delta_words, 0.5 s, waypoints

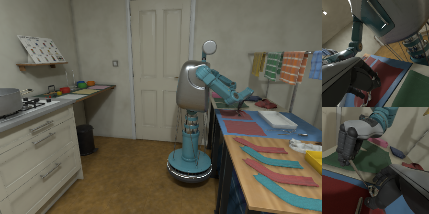R 773 506 1657, -24 96 12, 46 0 89, 50, tips 15 14 124, 21 79 125, 4 80 125. L 682 475 1710, -14 95 -27, 42 31 85, 0, tips 14 -43 124, 17 -53 125, 6 -45 63. Base. Camera 1322, 0 29 96, 100 0 0

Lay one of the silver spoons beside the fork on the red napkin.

R right 6 down 16 near 2 tipaway 1 tipleft 3t500500500i500500500m500500500 L right 0 open 1t501492498i501508497m500500500
